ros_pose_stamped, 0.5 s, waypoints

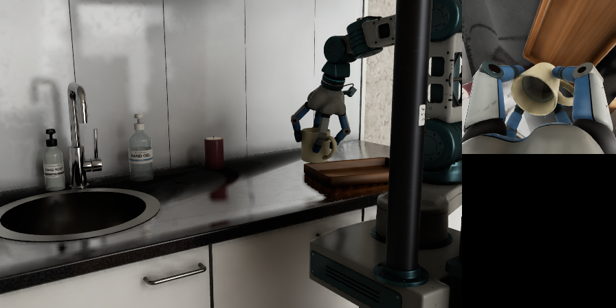R 491 -112 1018, 34 3 -94, -77 58 -26, 73, tips 0 -49 157, 46 0 157, 0 43 157, -46 0 157. Camera -636 831 1286, 84 -50 -20, -51 -86 -2
pose: {position: {x: 0.4913, y: -0.1119, z: 1.0178}, orientation: {x: -0.453, y: 0.874, z: -0.067, w: 0.160}}
gripper: {position: 0.0731}
thumb: {thumb_x: 0.0000, thumb_y: -0.0492, thumb_z: 0.1567}
index: {index_x: 0.0465, index_y: 0.0000, index_z: 0.1570}
middle: {middle_x: 0.0000, middle_y: 0.0428, middle_z: 0.1571}
ring: {ring_x: -0.0456, ring_y: 0.0000, ring_z: 0.1571}

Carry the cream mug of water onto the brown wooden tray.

pose: {position: {x: 0.4843, y: -0.1932, z: 1.0067}, orientation: {x: -0.453, y: 0.874, z: -0.067, w: 0.160}}
gripper: {position: 0.0586}
thumb: {thumb_x: 0.0000, thumb_y: -0.0272, thumb_z: 0.1506}
index: {index_x: 0.0119, index_y: 0.0000, index_z: 0.1443}
middle: {middle_x: 0.0000, middle_y: 0.0105, middle_z: 0.1444}
ring: {ring_x: -0.0113, ring_y: 0.0000, ring_z: 0.1444}
